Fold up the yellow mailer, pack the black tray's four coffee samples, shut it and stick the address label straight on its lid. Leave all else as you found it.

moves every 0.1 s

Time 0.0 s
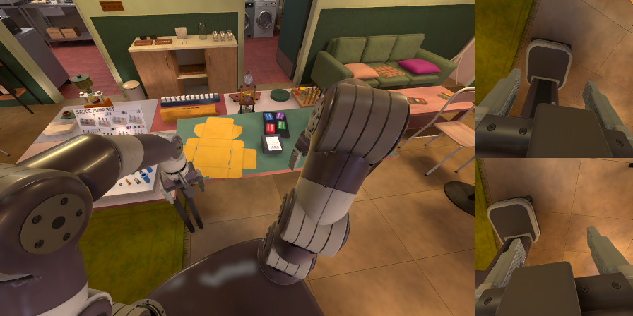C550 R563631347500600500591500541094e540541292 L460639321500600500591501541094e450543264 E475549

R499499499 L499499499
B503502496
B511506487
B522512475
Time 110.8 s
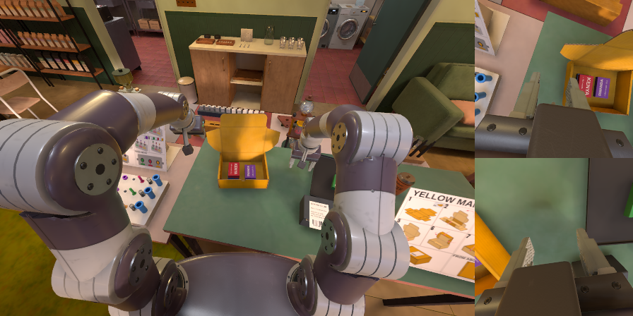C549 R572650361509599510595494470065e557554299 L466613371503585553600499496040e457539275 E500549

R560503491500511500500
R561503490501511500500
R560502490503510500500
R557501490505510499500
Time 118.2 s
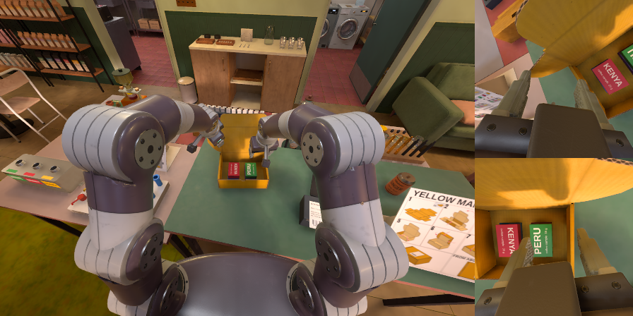C549 R528640373497592540598495519066e541550293 L480626381501582557563544436066e463544289 E500549

R517477507512472487500
R516478509511473484500
R516478511509474482500
R514479512507479483500
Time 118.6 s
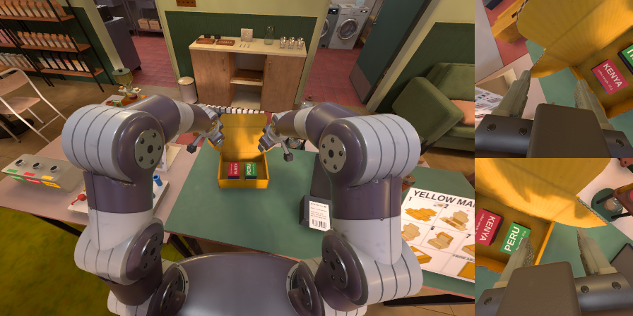C549 R535630377498585553578468554066e545547287 L480626381501582557563544436066e463544290 E500549

R511482511506486486500
R507488507503493492500
R502495501501498498500
R500499499
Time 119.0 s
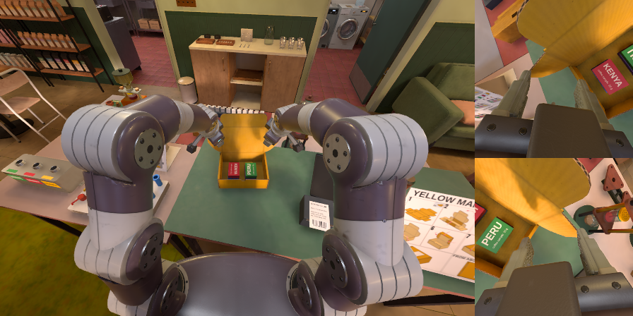C549 R538625380501582557565456562066e545546286 L480626381501582557563544436066e463544289 E500549

hold
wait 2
L500498499
L501497498
hold
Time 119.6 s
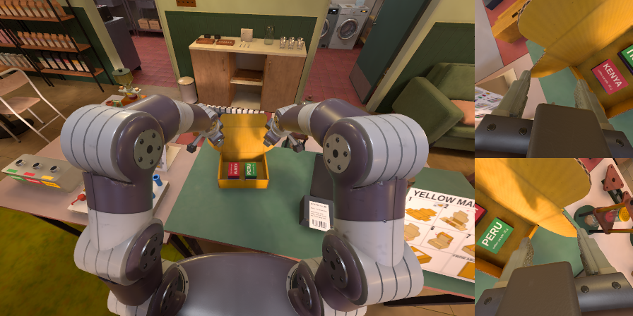C549 R538625380501582557565456562066e545546286 L481626381501582557564544436066e463544289 E500549

hold
hold
R500497521 L500498521
R501497539 L500499540
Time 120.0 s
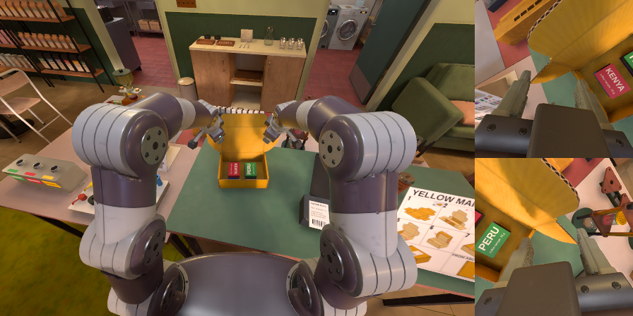C549 R538624387501582557565456562066e545548291 L481625388501582557564544436066e464546293 E500549

R501509530 L499510531
R500518510 L500517510501499500500
R500514498501503502500 L500513497501497498500
R499507495501508505500 L501507495501492494500
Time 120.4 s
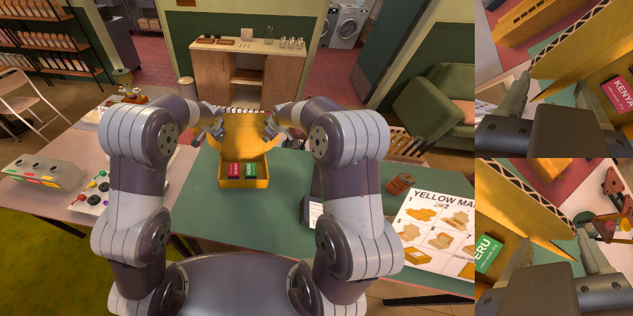C549 R539631391501582557568458560066e545552297 L481631392501582557567542439066e465550299 E500549

R498500495501518513500 L501501495501481487500
R497495494500528520500 L503496494500472481500
R495493491500531522500 L505492491500470478500
R493492489500528521500 L507493489500472478500
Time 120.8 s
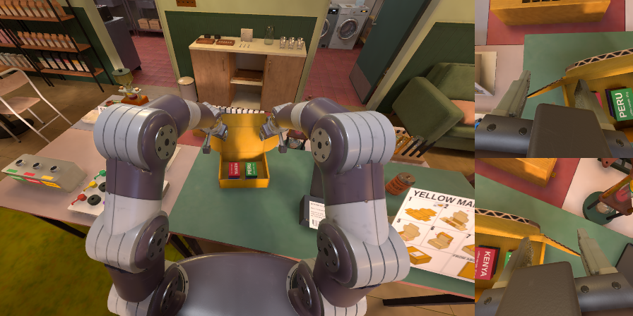C549 R537629388500582557595482526067e544551295 L482630389501582558594518472067e465549297 E500549

R489493487499522520500 L511493487499477479500
R484494486499516519500 L516494486499484481500
R479495487499507515500 L521495487500494485500
R476497488500499510500 L524497488500502490500
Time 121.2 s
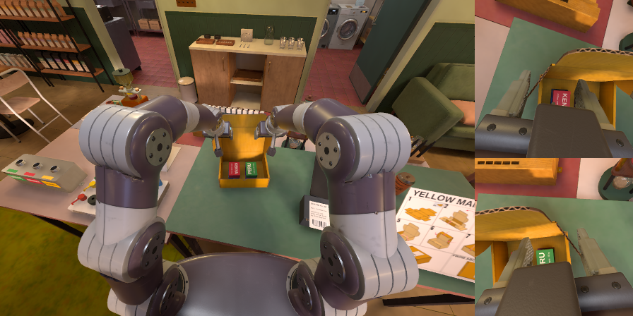C549 R530626383491582557600506507067e544548290 L489627384511581557599494490067e465546293 E500549

R478498490500495507500 L522499490500505493500
R485496492500496506500 L515496492500504494500
R501477497498502508500 L498478496498498492500
R517459502496509511500 L483459501496491489500
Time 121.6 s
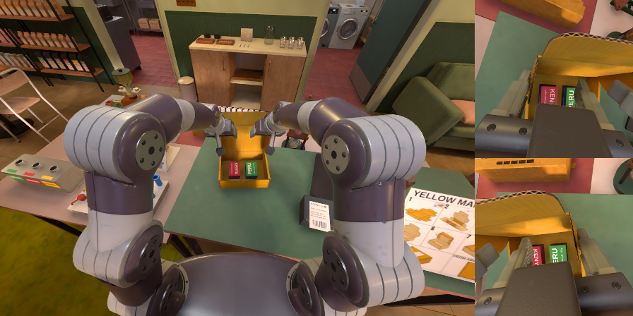C549 R527620381482581556598517507066e545547286 L491621381519581556598483492066e464545289 E500549

R524462505493518517500 L476462505493482483500
R526477509490526523500 L475476509490475477500
R525489514489529525500 L476489514489471474500
R523496517489530526500 L478496516489470473500
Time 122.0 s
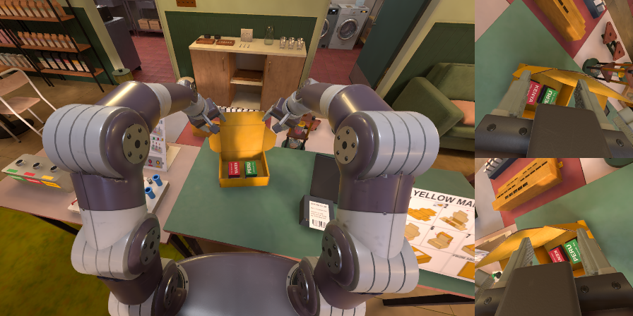C549 R538611386474581552581548465066e550546288 L481612386527581552581452533066e459544290 E500549

R521498516489530526500 L478498516489471474500
R521499514489529525500 L479499515489472475500
R518506513490527524500 L482506513490473476500
R513518512491525522500 L486517511491475478500
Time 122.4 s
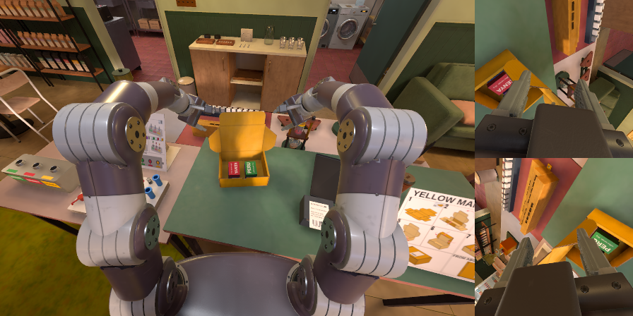C549 R547614392466578552535562430066e555550296 L473615393535578551537438569066e454547296 E500549

R506537508493521518500 L494537509492479481500
R499550504494516514500 L502550505494484485500
R489535494494506512500 L511535494494494488500
R480514484494497511500 L520514484494503489500
